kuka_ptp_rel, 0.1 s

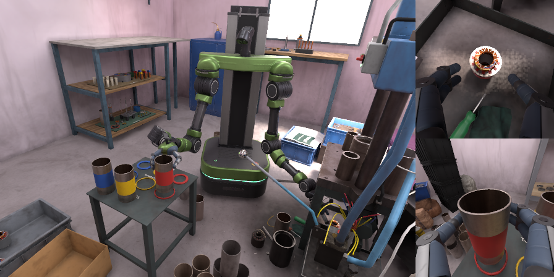R joints 27 19 109 74 -82 46, 694 -333 548, 98 10 -17, 11 -99 1, 71, tips 0 -42 145, 12 45 147, -12 46 147. L joints 36 -3 82 6 -26 122, 440 553 95, 4 61 -79, 100 -7 0, 84, tips 0 51 146, 12 -50 147, -12 -50 147. Torso joints 10. Base. Camera 1541 -83 1119, -89 -7 -45, -10 99 4

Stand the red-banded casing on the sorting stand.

R: GRIP(55.6)
L: GRIP(84.8)
